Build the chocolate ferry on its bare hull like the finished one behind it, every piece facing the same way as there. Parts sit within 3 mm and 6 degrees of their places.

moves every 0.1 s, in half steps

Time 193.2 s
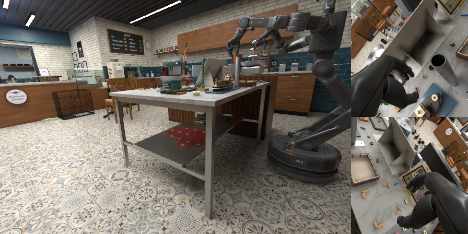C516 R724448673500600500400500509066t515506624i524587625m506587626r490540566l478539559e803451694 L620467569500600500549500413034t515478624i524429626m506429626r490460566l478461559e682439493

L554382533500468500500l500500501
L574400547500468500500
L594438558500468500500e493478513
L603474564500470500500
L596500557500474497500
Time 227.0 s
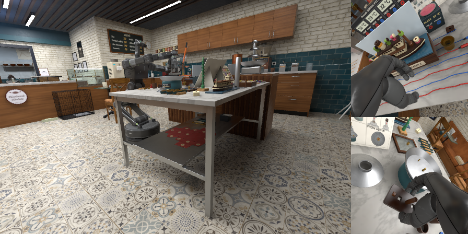C516 R502495691499600500505500400045t516515624i524575625m506575625r490542556l478542551e427458689 L513489794500600500412500547034t515478624i524429626m506429626r490460566l478461560e472482869

B512492444
B511493452
B507496469
B502498488
hold
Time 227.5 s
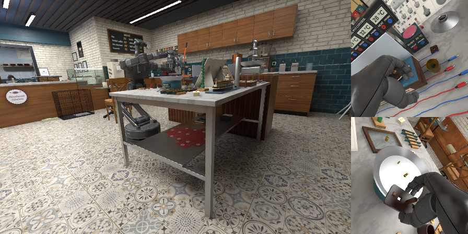C516 R491495667499600500491500400045t516515624i524575625m506575625r490542556l478542551e416457677 L517489768500600501419499559034t515478624i524429626m506429626r490460566l478461560e486482849

hold
hold
hold
hold
hold
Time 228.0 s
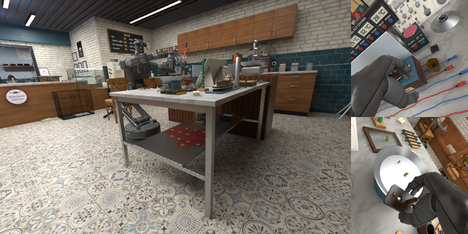C516 R491495668499600500491500400045t516515624i524575625m506575625r490542556l478542551e416458677 L516489769500600501419499559034t515478624i524429626m506429626r490460566l478461560e485482849

hold
L501504490500492500500
L507512476500484500500t500506500i500494500m500494500
L516526455500470500500t500509500i500490500m500491500
L525536437500458500500m500492500
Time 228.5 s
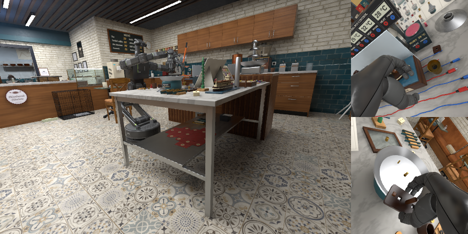C516 R491495668499600500491500400045t516515624i524575625m506575625r490542556l478542551e416458677 L518492765500600500413499550044t515483624i524423626m506423626r490460566l478461560e488484844

L530548423500448500500
L534552413500440497500
L535554409500436497500
L535554409500436497500
L535556409499436499500
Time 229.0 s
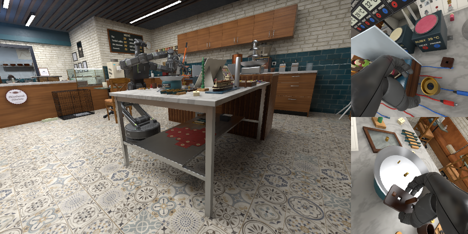C516 R491495668499600500491500400045t516515624i524575625m506575625r490542556l478542551e416458677 L528505744499600500400499502053t515487624i524419626m507419626r490460566l478461560e493490816

L536556412500436497500
L536556412500438497500
Rt500513498i499494499 L534556416500440497500
L527554432499446499500
L518552453499456499500
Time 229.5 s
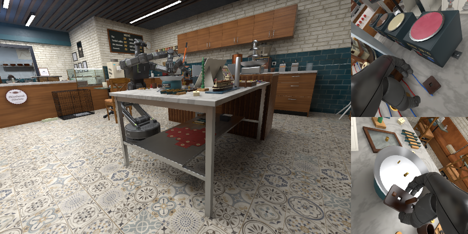C516 R491495668499600500491500400045t515515624i524575625m506575625r490542556l478542551e416457677 L537520724500600500412500452053t515487624i524419626m507419626r490460566l478461560e487491784

L510542473499472499500
L503534489501486499500e485496472
hold
L499504501
hold
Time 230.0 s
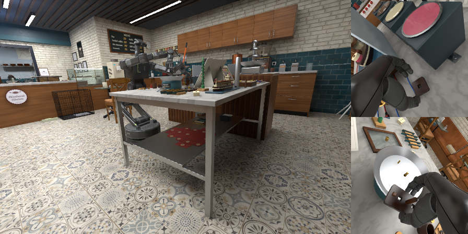C516 R491495668499600500491500400045t515515624i524575625m506575625r490542556l478542551e416457677 L539527720500600501419500441053t515487624i524419626m507419626r490460566l478461560e484490776

hold
L500508497497500500500
L500518494
L500528494
L499530499
L497526500
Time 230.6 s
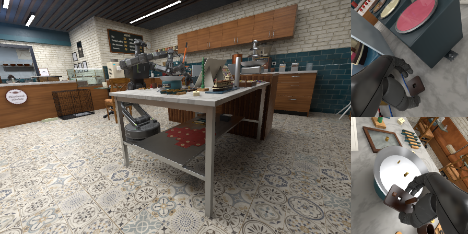C516 R491495668499600500491500400045t515515624i524575625m506575625r490542556l478542551e416457677 L540532719500600499419500441053t515487624i524419626m507419626r490460566l478461560e483492775

L497518500
hold
hold
Li500500499
hold
hold
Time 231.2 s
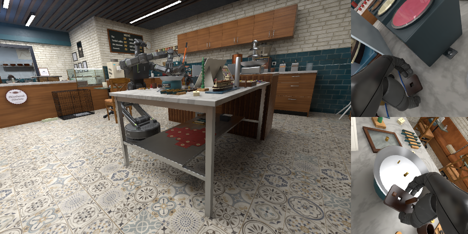C516 R491495668499600500491500400045t515515624i524575625m506575625r490542556l478542551e417458677 L540535719500600500419500441053t515487624i524419625m506419625r490460566l478461560e483493775

Lt500495500i500505500m500505500
hold
Lt500495500
Lt500496500i500504500m500505500
L497502503t500496500i500504500m500505500
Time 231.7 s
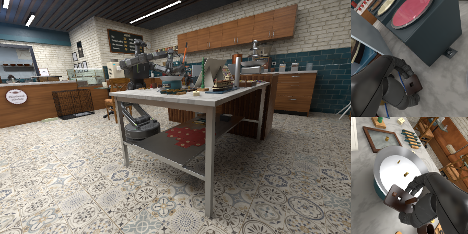C516 R491495668499600500491500400045t515515624i524575625m506575625r490542556l478542551e417458677 L540535719500600499419500441043t514483624i524426625m506425625r490460566l478461560e483493775

Lt500496500i500504500m500505500
Lt501495500i500504500m500505500
Lt500495500i500504500m500505500
Lt500498500i500504500m500505500
Lt500496499i499500500m500501500
Lt501491499i499501500m500502499r500500499l501500499
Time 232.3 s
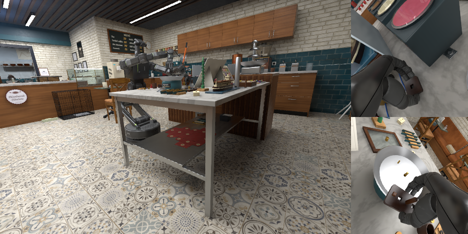C516 R491495668499600500491500400045t515515624i524575625m506575625r490542556l478542551e417458677 L540535719500600499419500441038t515483625i524430625m506430625r490460566l478461560e483493775

Lt501486497i499503499m500503498r500500497l501500497
Li500505499m500504499
Lt501487498i500506499m500506499r500500497l501500497
Lr500500497l501499497
hold
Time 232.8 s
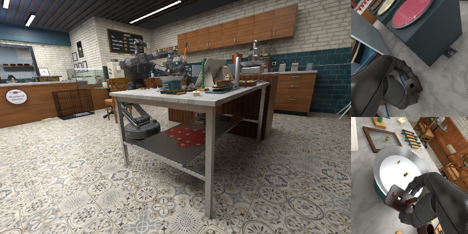C516 R491495668499600500491500400045t515515624i524575625m506575625r490542556l478542551e417458677 L540535719500600499419500441035t515480624i524430625m507430625r490460562l479461555e483493775

Lt500488498r500500497l500500498
R496498499 L497500500l500500498
R483498495500494500500e486494480 L497490500r500499497l500500498
R466496486500486500500e467484457 L497480503
R439494474500476500500e430468426 L496462504500508500500
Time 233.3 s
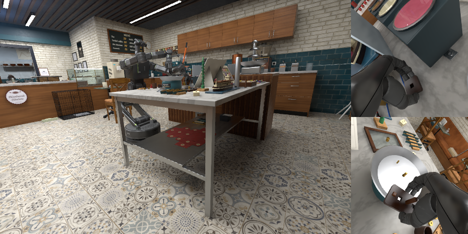C516 R487495666499600500497500400045t515515624i524575625m506575625r490542556l478542551e413456673 L540533719500600499419500441035t515480624i524430625m507430626r490459558l479460552e483493775

R412496464500466500500e400472405 L493446510500518500500m499507498r499499499l500499499
R386496456501456499500 L488430527499534501500
R376496452503450500500 L480422550499546501500
R373496449501448501500 L469426575500556500500m500506498r500499499l500499499
R373496449500448500500 L462434591500560500500
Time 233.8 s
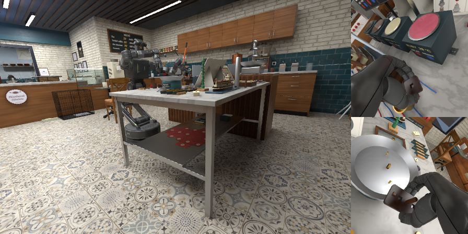C516 R460495654500600500536500407045t515515624i524575625m506575625r490542556l478542551e382454648 L535516730500600499404500473035t515480624i524430625m506430626r490458557l478459551e490492793

R372496451500448500500 L458444601501562501500e522498644
R373496449500448500500 L458446601501562501500
R376496449501448501500 L459446602500562503500
R380498451501450501500 L459446602499562501500
R396508458500456500500 L459448600499562501500
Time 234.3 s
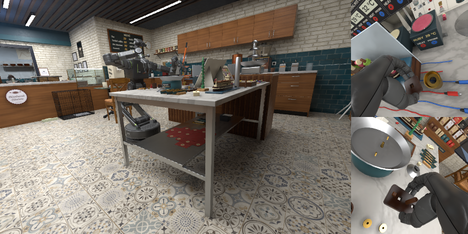C516 R430495641500600500572500431045t515515624i524575625m506575625r490542556l478542551e339461640 L524503754500600499403500526035t515480624i524430625m506430625r490458556l478458551e491490828

R419520469499466501500i500495499m499494498 L462454594500558503500
R450526480499478501500 L469468584500550503500
R479526490501488501500 L476484568499540501500
R494518497 L482506544499526501500
R499506501500500500500 L490516521500512500500
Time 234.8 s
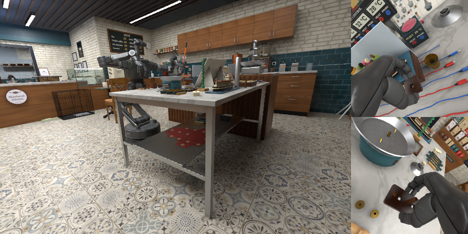C516 R421500637500600500582500442045t515515624i524575625m506575625r490542556l478542551e323465643 L517499771499600499418500557035t515480624i524430625m506430625r490458556l478458551e482484854

L496514507501504501500
hold
hold
L500498500
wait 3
L501500501
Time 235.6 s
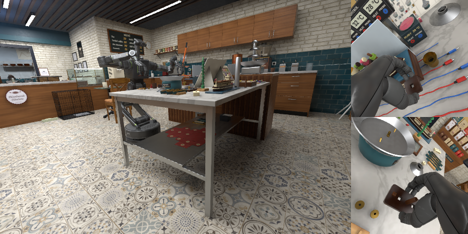C516 R421500637500600500581500442045t515515624i524575625m506575625r490542556l478542551e323465643 L517500771499600500418499558035t515480624i524430625m506430625r490458556l478458551e481484855

hold
L500500503
hold
hold
hold
B499499501
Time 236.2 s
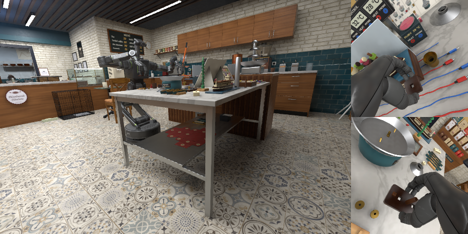C516 R421500637500600500581500442045t515515624i524575625m506575625r490542556l478542551e323465643 L517501771499600500418499558035t515480624i524430625m506430625r490458556l478458551e481484856

B498497502
R497498500 B496493505
B494489508
B492486512
B490482514
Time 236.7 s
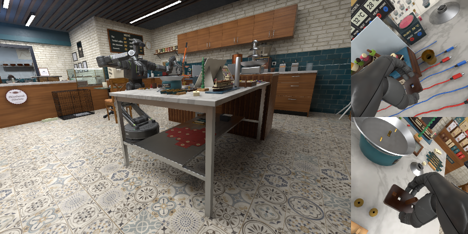C516 R419500636500600500583500444045t515515624i524575625m506575625r490542556l478542551e322465640 L512501773498600500417499555035t515480624i524430625m506430625r490458556l478458551e475484856

B488479517
B487475520
B485472523
B483468525
B481465527
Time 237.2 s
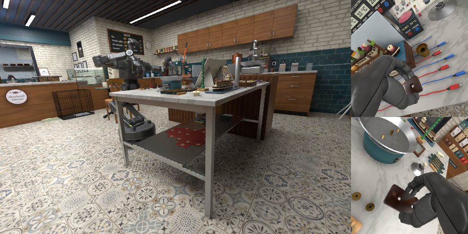C516 R416500633500600500587500451045t515515624i524575625m506575625r490542556l478542551e318465630 L497501777498600500413499549035t515480624i524430625m506430625r490458556l478458551e454484857

B480462530
B478459532
B476456535
B475453537
B474450539
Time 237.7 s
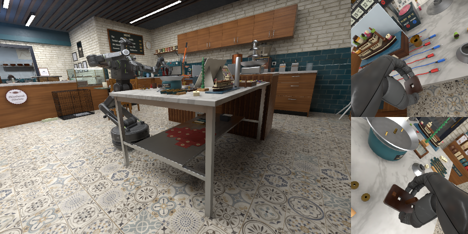C516 R410500628500600500593500462045t515515624i524575625m506575625r490542556l478542551e314465613 L472501781498600500407499537035t515480624i524430625m506430625r490458556l478458551e421484855

B473447541
B472445543
B471443545
B469441547
B468440547
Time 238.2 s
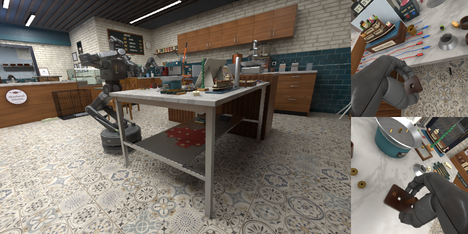C516 R404500619500600500598500478045t515515624i524575625m506575625r490542556l478542551e311465590 L440501780499600499402499522035t515480624i524430625m506430625r490458556l478458551e379484846

B468438548
B467435551
B467435551
B466433552
B466432553
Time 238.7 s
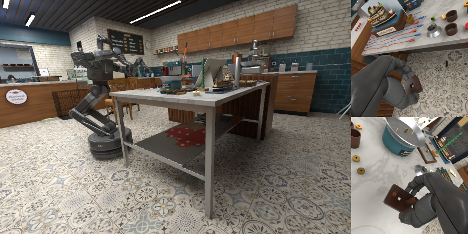C516 R399500609500600499600500496045t515515624i524575625m506575625r490542556l478542551e313465563 L404501774499600499400499503035t515480624i524430625m506430625r490458556l478458551e332484827

Rt499512499 B465431554
B465431554
B464430555
B465430555
B465431554
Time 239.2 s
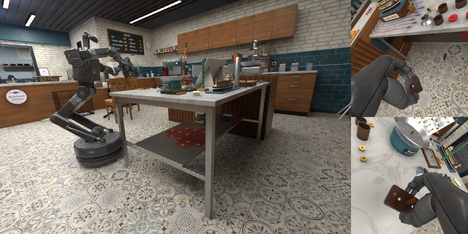C516 R395500597500600500599500517045t514515624i524575625m506575625r490542556l478542551e321465535 L367500760499600499401499483035t515480624i524430625m506430625r490458556l478458551e287484797

B465431554
Rt501513498 B464430554
Lt501489498m500507497r500499499 B465431554
B466432553
B466434552
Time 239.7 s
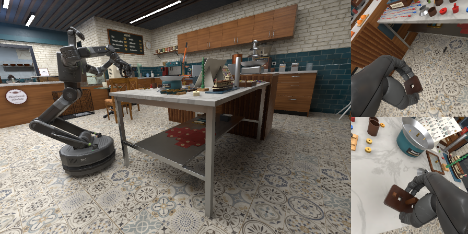C516 R394500584500600500593500536045t514515624i524575625m506576625r490542556l478542551e334465509 L335500739499600499407499464035t515481624i524430625m507430625r490457556l478458551e249484760

B466434551
B468437550
B469438548
B469440547
B469441546
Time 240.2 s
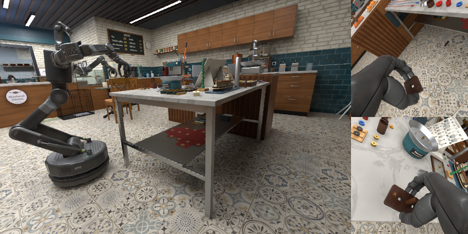C516 R396500573500600500586500552045t514515624i524575625m506576625r490542556l478542551e350465488 L310501715499600499415499448035t515481624i524430625m507430625r490457556l478458551e221484719

Rt502512499 B470443545
B472447542
B474449540
B474451539
B476454536
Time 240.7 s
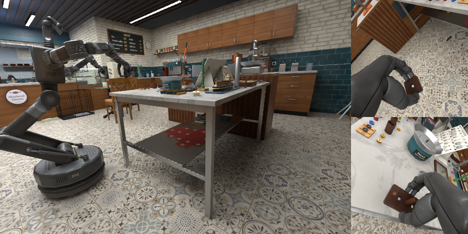C516 R398500564500600500577500564045t515515625i524575625m506575625r490542556l478542551e366465473 L292501691500600499424499435035t515481624i524430625m507430625r490457556l478458551e203484681

B477457534
B479460532
B480463530
B482466527
B483469524
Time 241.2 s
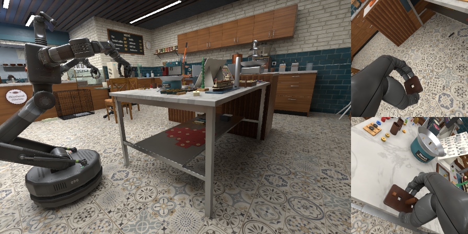C516 R401500558500600500569500572045t515515625i524575625m506575625r490542556l478542551e380465463 L282500672500600499431499427035t515481624i524430625m507430625r490457556l478458551e194484651

B485473521
B487476519
B489480516
B491483513
B493487510
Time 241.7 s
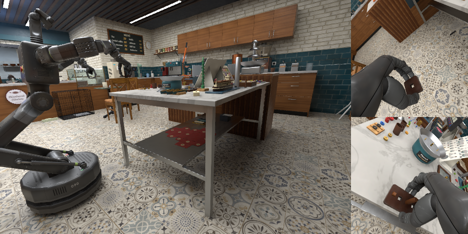C516 R403500555500600500565500576045t515515625i524575625m506575625r490542556l478542551e388465458 L277500661500600499436499423035t515481624i524430625m507430625r490457556l478458551e190484634

B495491507
B496495505
B499497501
B502494495
B506486487
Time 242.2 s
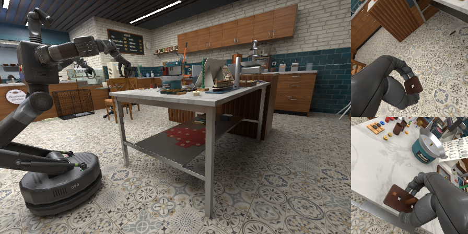C516 R404500553501600500565500576045t515515625i524575625m506575625r490542556l478542551e391465456 L278501659500600498436499423035t515481624i524430625m507430625r490457556l478458551e191484630

L504498499500500500500 B510476479
B514465470
B517456463
B520449456
B522444452
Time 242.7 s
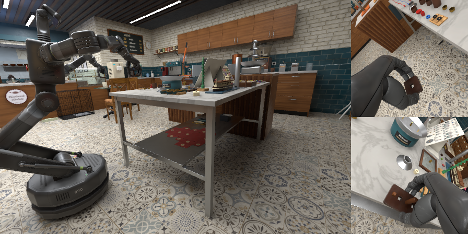C516 R431501526500600500574500567045t515515625i524575625m506575625r490542556l478542551e402465435 L319501648500600498426499432035t515481624i524430625m507430625r490457556l478458551e224484631

B523439448
Lt501488498i500506498m499506498 B524436446
B524435444
B524435444
B523437446
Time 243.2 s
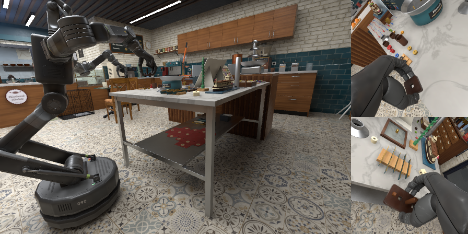C516 R463500479500600500586500551045t515515625i524575625m506575625r490542556l478542551e417465396 L378501620499600498414499448035t515481624i524431625m506430625r490457556l478458551e281484623

B522442450
B520447454
Rt500513498i499494500m501495499 B518453459
B516460466
B513469473
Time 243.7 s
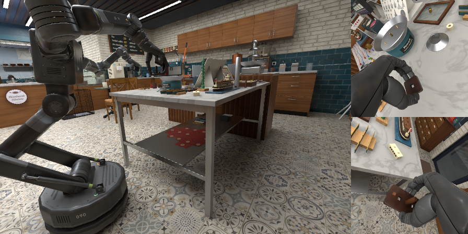C516 R481501439500600500593500538045t515515624i524575626m507576625r490542556l478542551e422465362 L418500592499600499408499462035t515481624i524431625m506430625r490457556l478458551e325484608

B509479482
B504490491
B503496495
B508495491
B517488483
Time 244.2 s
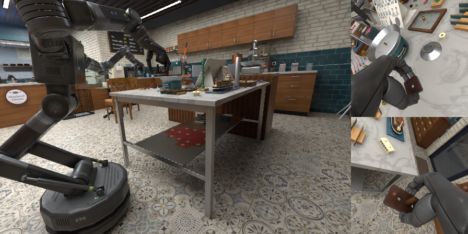C516 R483499431501600499594499534045t515515624i524575626m507576625r490542556l478542551e424465354 L427500586500600498406499465035t515481624i524431625m506430625r490457556l478458551e336484604

B526481474
B534474466
B541469458
B546464453
B549461449
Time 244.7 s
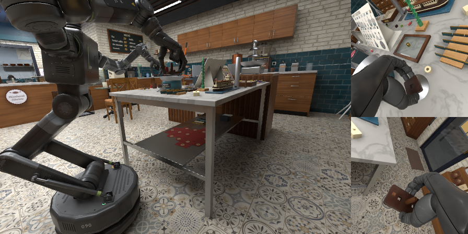C516 R502500402500600499598500520045t515515624i524575626m507576625r490542556l478542551e430465337 L468501564499600499402499479035t515481624i524431625m506430625r490457556l478458551e376484596

B552458445
B554457443
B555456442
B553458444
Rt502512498m499494498 B550460447
